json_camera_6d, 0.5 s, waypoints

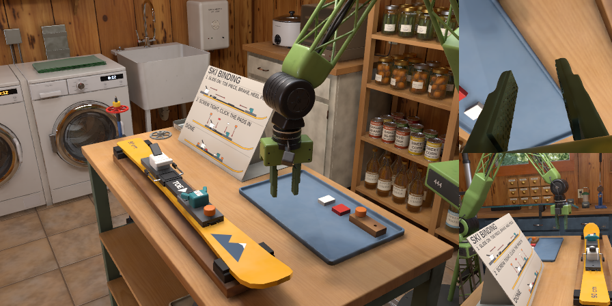R 129 97 1049, 1 92 40, -98 9 -17, 40. Base. Camera 1487, -2 -91 -40
{"arm": {"position": [0.129, 0.097, 1.049], "rotation": [0.187, 0.393, -0.900, -0.982, 0.086, -0.166], "gripper": 0.040}, "base": [0.000, 0.000, 0.000]}

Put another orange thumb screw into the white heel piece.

{"arm": {"position": [0.245, 0.107, 1.076], "rotation": [0.829, 0.213, -0.517, -0.558, 0.346, -0.754], "gripper": 0.040}, "base": [0.000, 0.000, 0.000]}
